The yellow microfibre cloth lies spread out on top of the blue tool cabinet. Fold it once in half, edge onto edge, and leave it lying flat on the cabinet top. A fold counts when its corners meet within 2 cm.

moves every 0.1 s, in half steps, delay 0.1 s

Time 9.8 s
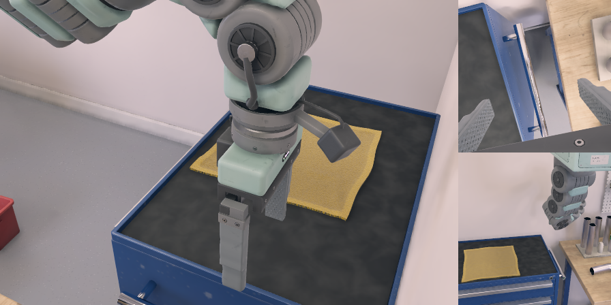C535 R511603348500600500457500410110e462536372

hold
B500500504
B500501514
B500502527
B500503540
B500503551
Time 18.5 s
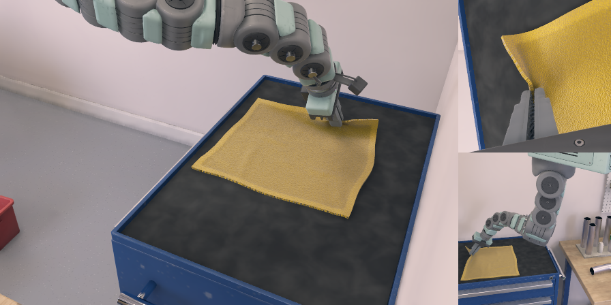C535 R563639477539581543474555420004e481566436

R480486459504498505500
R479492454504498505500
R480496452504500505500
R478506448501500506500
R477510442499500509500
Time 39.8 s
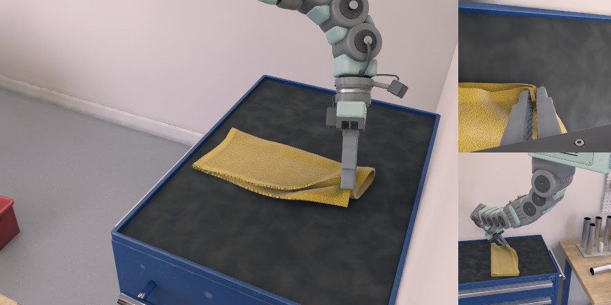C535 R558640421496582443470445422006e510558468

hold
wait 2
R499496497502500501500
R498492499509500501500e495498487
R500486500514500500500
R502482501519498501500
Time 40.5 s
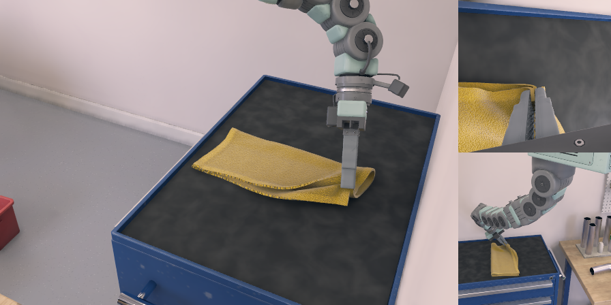C535 R558639420496584445470447421005e510558467

R500482500522498500500
R501480503523498499500
R502482504520496499500
R499488502516498501500
R500492500512500501500
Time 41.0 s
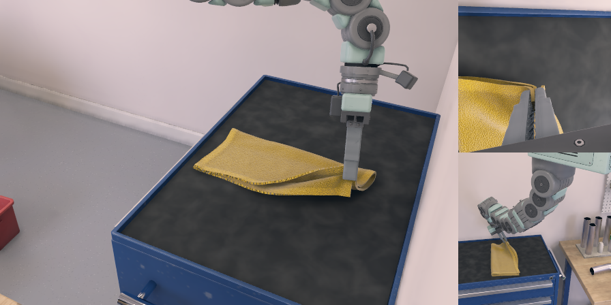C535 R558634421497593462472463411005e506558455

hold
hold
hold
hold
R498504499493500500500
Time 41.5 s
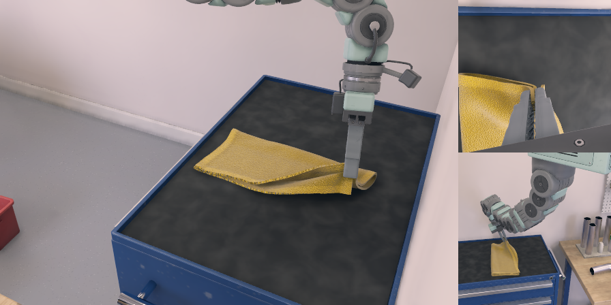C535 R558633421497594465472466410005e506558454

R496508495483502500500
R495514494474504499500
R497514491466504496500
R495512489463504497500
R495510489463504497500
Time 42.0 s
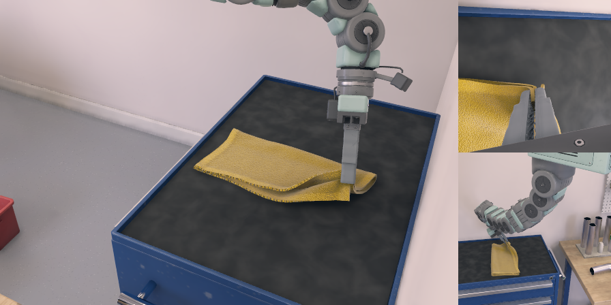C535 R557637419496583444469446422005e507560466

R496506492471504497500
R497504498478502497510
R498502499488500499505
R504498501496500499500
hold
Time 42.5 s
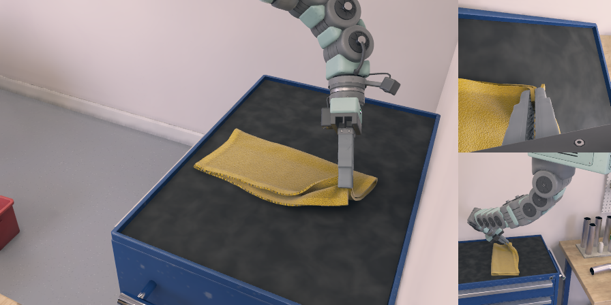C535 R556638418497573432467435432011e510558474

R497500498
R495498494e494502498
R494500488500500500495e493504495
R494500488500500500495e492506494
R494498488
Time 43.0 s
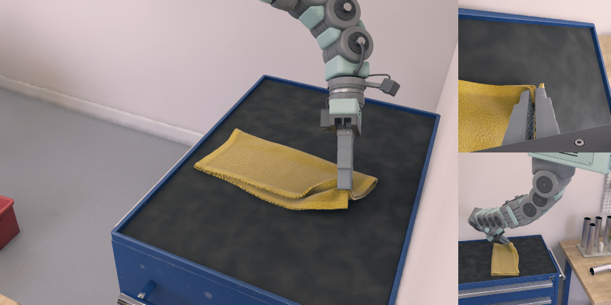C535 R555638416497573432467435432005e510558474

R497500493
hold
R500498500500500500490
hold
R500500500
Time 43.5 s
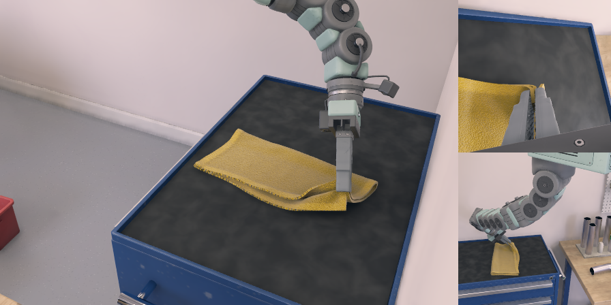C535 R554638415497573431467434432005e508559473

hold
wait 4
R500500500500500500510
R500500500500500500509
hold
hold
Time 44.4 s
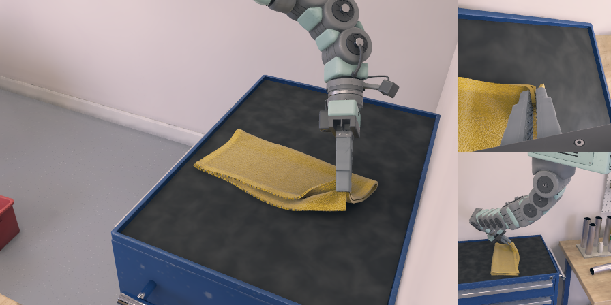C535 R555638415496573431467434432012e508559473

hold
hold
hold
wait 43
R497502501
R491502499
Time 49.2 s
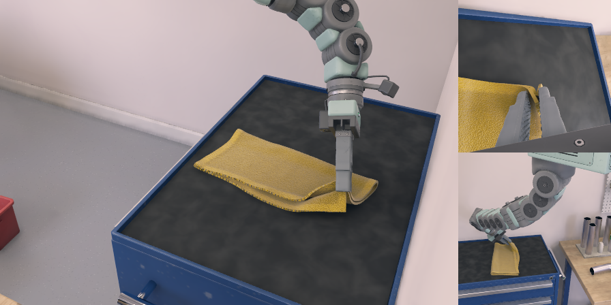C535 R555638415497573431467434432014e508559473

R487502498
R485502497
R489504502
hold
R500500500
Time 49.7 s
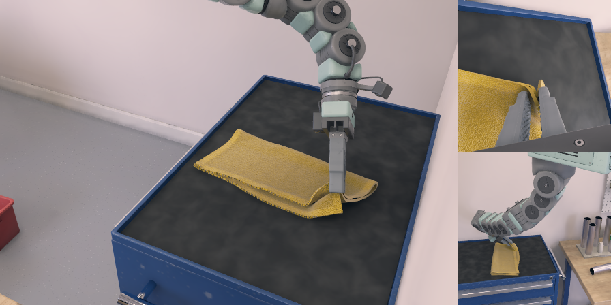C535 R551638415497573431467435432014e503564472

R498500499500500500493
R498500499500500500493
R498500499500500500493
hold
R500502500500500500494
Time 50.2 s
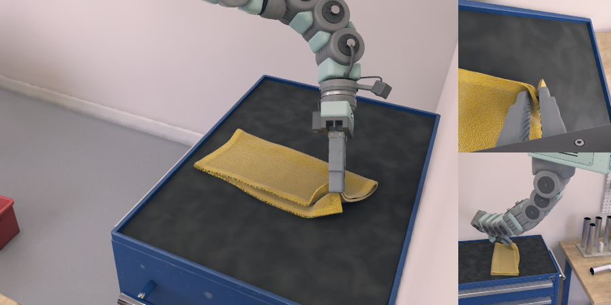C535 R551638415497573432467435432008e503564471

hold
R500500500
hold
R500500500500500500490
R500500500
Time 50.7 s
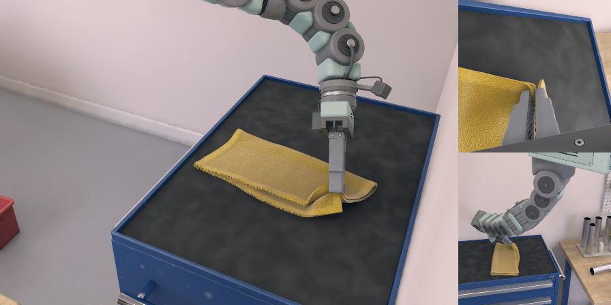C535 R552638415497573431467435432005e503564471

hold
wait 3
R502502497504500501500
R506506495509498501500
R508510491513498502500e509484480
R508512488516498501500
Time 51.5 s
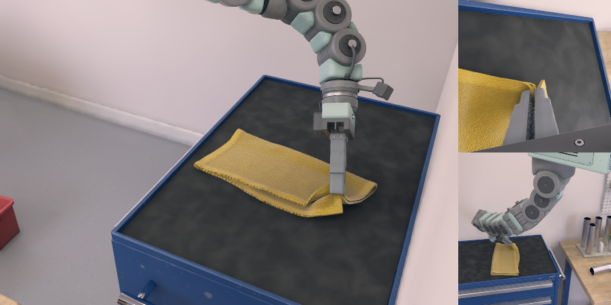C535 R552639414497575434467436430004e504563470

R512510489516498501500
R513512492516496501500
R511510495514498500500
R503508492510498500530
R505504496506498499500
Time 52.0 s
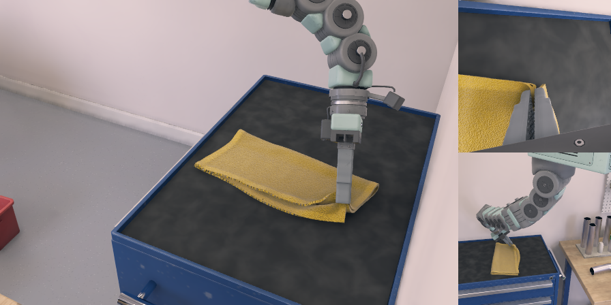C535 R554642412496583444470446422004e508558464

hold
hold
hold
hold
hold
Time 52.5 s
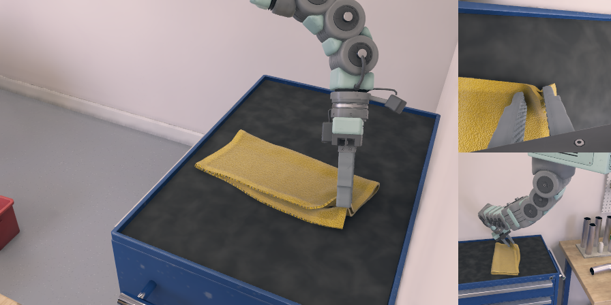C535 R555642411497584446470448420028e508558463

hold
R500500500
R498494499
R498488496
R498486496
R498486499
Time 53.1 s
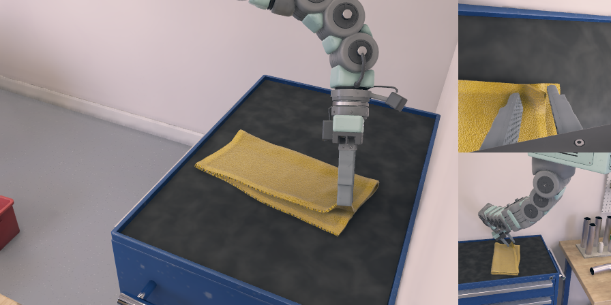C535 R555640411497584446470448420034e506558462

R499490502
hold
hold
hold
hold
R501502498506494502506
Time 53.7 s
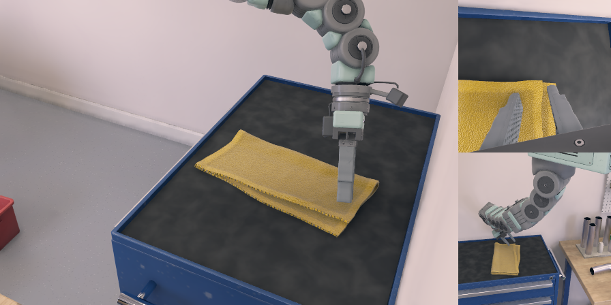C535 R555639411497584446470448420034e506558462

R503504495512488504500
R501506488518484505500
R500510490523480506500
R500512490524478504500
R502510490524478504500
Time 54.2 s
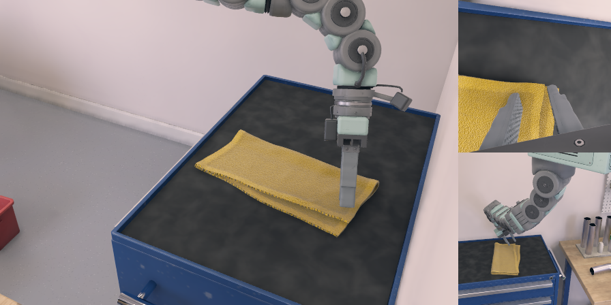C535 R555640409500590456481457412039e503559453

R501508488525478505500
R502508490525478505500
R500510490525478505500
R500508493525478505500
R498508489524478504500
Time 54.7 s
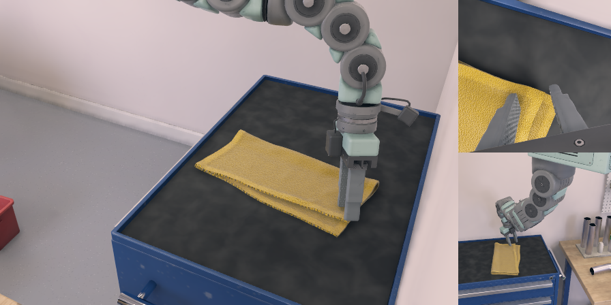C535 R556643407502597478502478403040e503557440

R501506491524478504500
R501506491519482504500
R502504494513486502500
R498508499508492503500
R498512499
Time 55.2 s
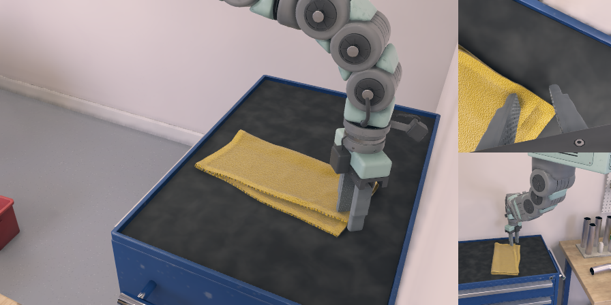C535 R556644404501600496520496402040e509550429

R503508502
hold
hold
R497502501497500498493
R497500501492500497486
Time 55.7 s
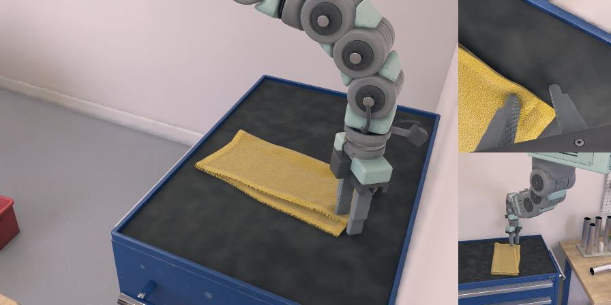C535 R556646404500600498522498402040e511548428

R498502503
R501502506497500501481
R499502509
R497502508498500499486
R497502505
